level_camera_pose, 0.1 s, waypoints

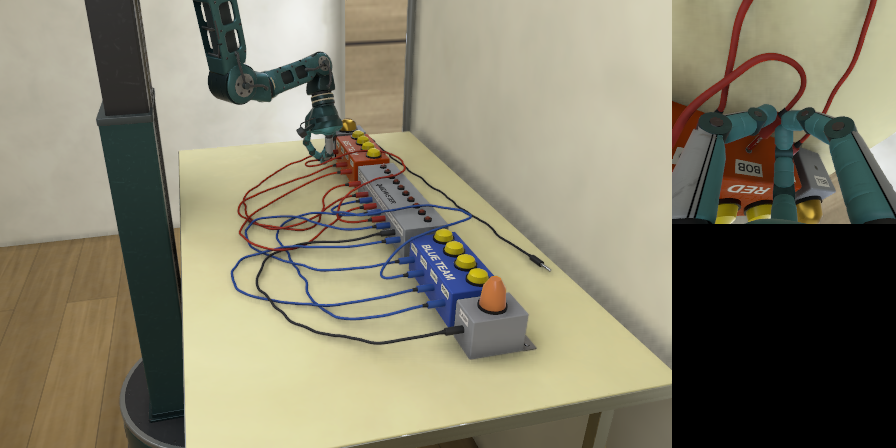R -45 589 1588, -8 96 27, -38 -27 88, 4, tips 0 -17 153, 5 3 149, -7 4 149. Base. Camera 1417, 0 45 89, 100 1 0
R489647647492596527462473588004t500500500i500500500m500500500 B500500500

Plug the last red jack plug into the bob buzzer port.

R490647647494596527462473588008t500523488i481489485m520489485
